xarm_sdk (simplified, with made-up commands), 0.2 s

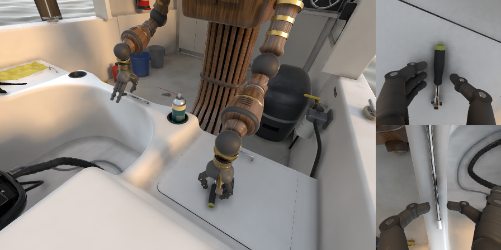R 287 -401 518, 1 0 -100, 100 0 1, 29, tips 0 -24 129, 23 101 131, 0 23 130, -23 96 135. L 518 252 454, 3 1 -100, 26 -97 0, 46, tips 0 33 145, 23 -31 146, 0 -31 146, -23 -32 146. Camera 889 308 1041, -68 -35 -64, -51 86 7
right.set_servo_cartesian([287.3, -400.8, 517.8, 179.7, 0.3, 90.3])
right.set_gripper_position(197)
right.move_thumb(0.0, -24.2, 128.5)
right.move_index(23.0, 100.6, 131.1)
right.move_middle(0.0, 22.8, 130.3)
right.move_ring(-23.0, 96.2, 134.7)
left.set_servo_cartesian([518.2, 251.7, 454.5, -180.0, -1.7, 15.0])
left.set_gripper_position(309)
left.move_thumb(0.0, 32.9, 144.5)
left.move_index(23.0, -30.7, 146.5)
left.move_middle(0.0, -30.7, 146.3)
left.move_ring(-23.0, -31.9, 146.4)

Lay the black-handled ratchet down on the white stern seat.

right.set_servo_cartesian([289.9, -402.9, 551.5, 177.6, 1.6, 90.2])
right.set_gripper_position(209)
right.move_thumb(0.0, -25.0, 128.5)
right.move_index(23.0, 102.2, 129.7)
right.move_middle(0.0, 23.6, 130.3)
right.move_ring(-23.0, 99.7, 132.2)
left.set_servo_cartesian([516.8, 251.6, 485.1, -180.5, -4.6, 15.0])
left.set_gripper_position(320)
left.move_thumb(0.0, 33.9, 144.5)
left.move_index(23.0, -31.6, 146.4)
left.move_middle(0.0, -31.5, 146.2)
left.move_ring(-23.0, -32.2, 146.5)
